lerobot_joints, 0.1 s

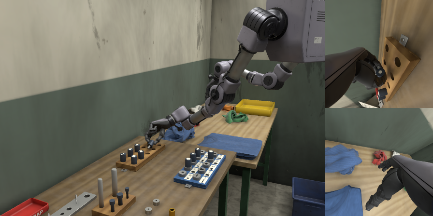R joints 31 -10 76 163 78 -167, 622 -92 207, -13 -1 -99, 97 -19 -12, 96, tips 15 -12 123, 26 105 124, 5 106 125, -16 106 122, -40 102 103. L joints 25 2 31 -70 -64 51, 496 439 61, -41 68 -60, -85 -52 0, 21, tips 15 -28 124, 22 -65 126, 5 -62 125, -12 -42 56, -28 -39 51. Torso joints 678. Base. Camera -702 1149 585, 82 -53 -24, -54 -84 0
{"right_j1.pos": 30.6, "right_j2.pos": -9.7, "right_j3.pos": 75.6, "right_j4.pos": 162.8, "right_j5.pos": 77.6, "right_j6.pos": -167.5, "right_grip.pos": 100, "right_thumb_x.pos": 15.0, "right_thumb_y.pos": -12.1, "right_thumb_z.pos": 123.1, "right_index_x.pos": 25.9, "right_index_y.pos": 105.4, "right_index_z.pos": 124.4, "right_middle_x.pos": 5.0, "right_middle_y.pos": 106.3, "right_middle_z.pos": 125.3, "right_ring_x.pos": -16.1, "right_ring_y.pos": 106.2, "right_ring_z.pos": 121.7, "right_little_x.pos": -39.7, "right_little_y.pos": 102.0, "right_little_z.pos": 103.2, "left_j1.pos": 24.9, "left_j2.pos": 1.5, "left_j3.pos": 30.7, "left_j4.pos": -70.0, "left_j5.pos": -63.7, "left_j6.pos": 50.9, "left_grip.pos": 21, "left_thumb_x.pos": 15.3, "left_thumb_y.pos": -27.9, "left_thumb_z.pos": 124.1, "left_index_x.pos": 22.1, "left_index_y.pos": -64.9, "left_index_z.pos": 125.5, "left_middle_x.pos": 5.0, "left_middle_y.pos": -62.1, "left_middle_z.pos": 124.9, "left_ring_x.pos": -11.7, "left_ring_y.pos": -42.3, "left_ring_z.pos": 55.9, "left_little_x.pos": -27.6, "left_little_y.pos": -39.3, "left_little_z.pos": 51.3, "t1.pos": 678.2, "forward.pos": 0.0, "left.pos": 0.0, "turn_left.pos": 0.0}

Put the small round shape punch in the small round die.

{"right_j1.pos": 30.6, "right_j2.pos": -9.8, "right_j3.pos": 75.6, "right_j4.pos": 162.8, "right_j5.pos": 77.5, "right_j6.pos": -167.5, "right_grip.pos": 100, "right_thumb_x.pos": 15.0, "right_thumb_y.pos": -12.0, "right_thumb_z.pos": 123.1, "right_index_x.pos": 25.9, "right_index_y.pos": 105.4, "right_index_z.pos": 124.4, "right_middle_x.pos": 5.0, "right_middle_y.pos": 106.3, "right_middle_z.pos": 125.3, "right_ring_x.pos": -16.1, "right_ring_y.pos": 106.2, "right_ring_z.pos": 121.8, "right_little_x.pos": -39.7, "right_little_y.pos": 102.0, "right_little_z.pos": 103.2, "left_j1.pos": 21.9, "left_j2.pos": 1.4, "left_j3.pos": 40.8, "left_j4.pos": -66.6, "left_j5.pos": -66.4, "left_j6.pos": 43.9, "left_grip.pos": 6, "left_thumb_x.pos": 16.3, "left_thumb_y.pos": -45.4, "left_thumb_z.pos": 119.1, "left_index_x.pos": 21.1, "left_index_y.pos": -55.4, "left_index_z.pos": 122.5, "left_middle_x.pos": 5.0, "left_middle_y.pos": -55.3, "left_middle_z.pos": 122.2, "left_ring_x.pos": -11.7, "left_ring_y.pos": -43.2, "left_ring_z.pos": 55.9, "left_little_x.pos": -27.4, "left_little_y.pos": -39.7, "left_little_z.pos": 50.9, "t1.pos": 678.3, "forward.pos": 0.1, "left.pos": 0.0, "turn_left.pos": 0.0}
